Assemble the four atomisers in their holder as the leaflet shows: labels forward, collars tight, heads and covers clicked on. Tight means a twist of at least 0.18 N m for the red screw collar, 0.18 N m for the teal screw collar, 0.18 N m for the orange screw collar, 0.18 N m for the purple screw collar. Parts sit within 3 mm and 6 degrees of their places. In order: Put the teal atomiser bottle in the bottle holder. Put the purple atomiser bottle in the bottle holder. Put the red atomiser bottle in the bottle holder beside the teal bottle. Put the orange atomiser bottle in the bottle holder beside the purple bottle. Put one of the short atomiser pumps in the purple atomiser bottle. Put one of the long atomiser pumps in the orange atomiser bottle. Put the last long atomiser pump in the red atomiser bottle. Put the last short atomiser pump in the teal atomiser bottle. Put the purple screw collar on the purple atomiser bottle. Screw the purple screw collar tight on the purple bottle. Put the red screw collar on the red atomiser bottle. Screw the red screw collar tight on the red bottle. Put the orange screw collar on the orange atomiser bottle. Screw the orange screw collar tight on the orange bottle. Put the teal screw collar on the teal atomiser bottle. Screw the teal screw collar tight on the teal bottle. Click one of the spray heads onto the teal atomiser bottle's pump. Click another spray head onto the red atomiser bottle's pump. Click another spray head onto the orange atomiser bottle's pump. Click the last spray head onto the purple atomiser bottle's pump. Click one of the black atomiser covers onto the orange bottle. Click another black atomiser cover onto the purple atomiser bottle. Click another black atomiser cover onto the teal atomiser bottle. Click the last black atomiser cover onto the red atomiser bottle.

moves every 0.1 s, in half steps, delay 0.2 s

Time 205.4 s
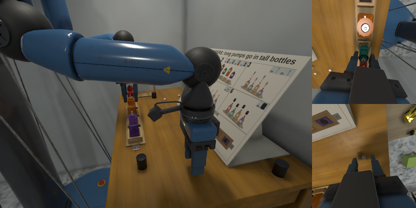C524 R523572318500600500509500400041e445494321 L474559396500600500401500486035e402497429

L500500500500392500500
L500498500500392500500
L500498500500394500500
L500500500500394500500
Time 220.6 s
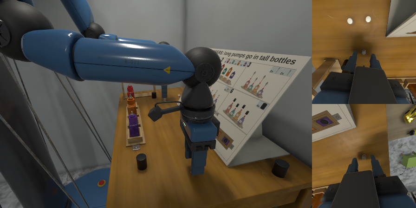C524 R523572318500600500509500400041e445494321 L511571439499600500497500400041e435491431

hold
hold
L501514502499500498486
L501528502
L498528501
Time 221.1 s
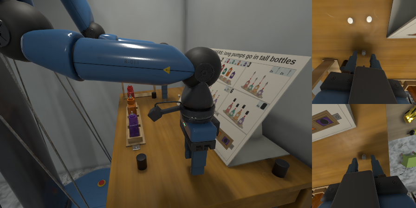C524 R523572318500600500509500400041e445494321 L511572439500600500499500400041e435491431

L497520500
L500510500
hold
L500500500
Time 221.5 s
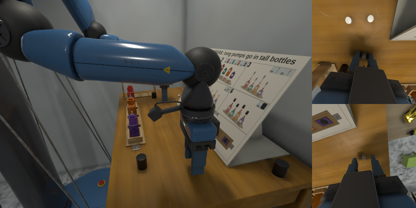C524 R523572318500600500509500400041e445494321 L511578439500600500499500400027e437491431

hold
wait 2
L500498500500502500473
hold
hold
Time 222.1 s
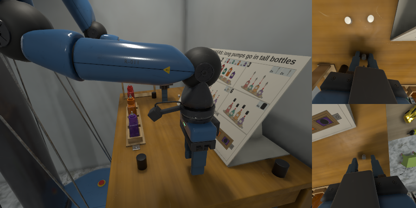C524 R523572318500600500509500400041e445494321 L511578439500600500498500400027e437490431

hold
hold
hold
hold
